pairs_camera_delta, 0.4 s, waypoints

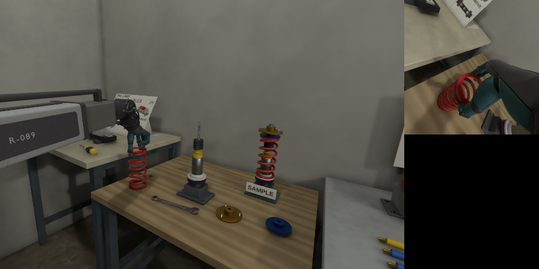R -294 74 892, -5 98 21, 20 -20 96, 74, tips 16 4 123, 24 95 122, 6 90 123, -9 31 76, -18 31 68. Camera 454, 5 -97 -22

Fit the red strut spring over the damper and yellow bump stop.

position x=+12 y=-46 z=-12 rotation rx=+0.0 ry=+1.6 rz=+0.8 grip=-17 thumb thumb_x=+1 thumb_y=+32 thumb_z=-5 index index_x=-1 index_y=-13 index_z=+2 middle middle_x=+0 middle_y=-19 middle_z=-3 ring ring_x=+0 ring_y=-1 ring_z=-5 little little_x=+2 little_y=-1 little_z=-7
